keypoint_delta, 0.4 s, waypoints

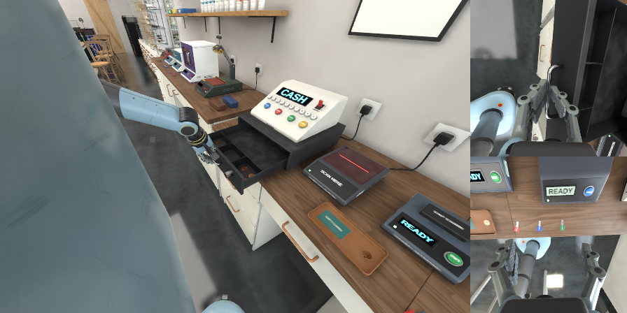R 506 293 -72, 0 100 0, 50 0 -87, 104. L -99 448 505, 19 92 33, 77 -35 53, 4. Camera 513, 0 66 76, 100 0 0

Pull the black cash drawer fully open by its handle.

R500500499501500501501500501 L497499497512494508488504493
